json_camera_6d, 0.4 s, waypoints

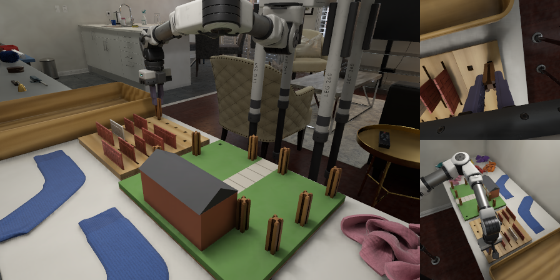R -200 -149 1022, 0 90 44, 73 -30 61, 17. Base. Camera 406, 0 -90 -43
{"arm": {"position": [-0.200, -0.149, 1.022], "rotation": [-0.682, -0.321, 0.658, 0.732, -0.295, 0.614], "gripper": 0.017}, "base": [0.000, 0.000, 0.000]}

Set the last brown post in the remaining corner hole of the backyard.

{"arm": {"position": [-0.159, -0.160, 0.974], "rotation": [-0.681, -0.321, 0.658, 0.732, -0.295, 0.614], "gripper": 0.000}, "base": [0.000, 0.000, 0.000]}
